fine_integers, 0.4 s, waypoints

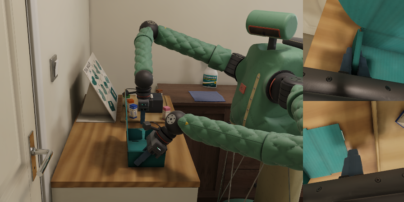R 665 -55 33, -1 0 -100, -20 -98 1, 0. L 769 291 26, 65 -13 -75, -20 -98 0, 9. Camera 1033 1337 647, -27 -90 -33, -96 27 4
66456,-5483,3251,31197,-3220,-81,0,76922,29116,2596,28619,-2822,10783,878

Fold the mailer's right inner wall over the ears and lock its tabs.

66432,-5564,2100,31253,-3138,-1,2,76938,29128,2476,28548,-2886,10940,435
